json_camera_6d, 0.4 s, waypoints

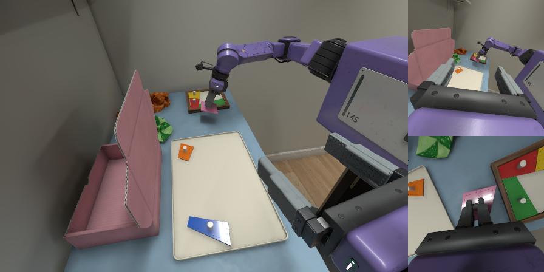R 19 -146 823, -32 71 63, 7 -64 76, 14. L 126 28 237, -31 -54 78, 94 -28 18, 94. Base. Camera 516, -6 -76 -65
{"right": {"position": [0.019, -0.146, 0.823], "rotation": [-0.944, -0.290, -0.161, 0.067, -0.643, 0.763], "gripper": 0.014}, "left": {"position": [0.126, 0.028, 0.237], "rotation": [-0.124, -0.792, -0.598, 0.943, -0.282, 0.177], "gripper": 0.094}, "base": [0.000, 0.000, 0.000]}

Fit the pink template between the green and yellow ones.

{"right": {"position": [0.014, -0.193, 0.883], "rotation": [-0.802, -0.575, 0.161, 0.533, -0.568, 0.627], "gripper": 0.000}, "left": {"position": [0.126, 0.028, 0.237], "rotation": [-0.124, -0.792, -0.598, 0.943, -0.282, 0.177], "gripper": 0.094}, "base": [0.000, 0.000, 0.000]}
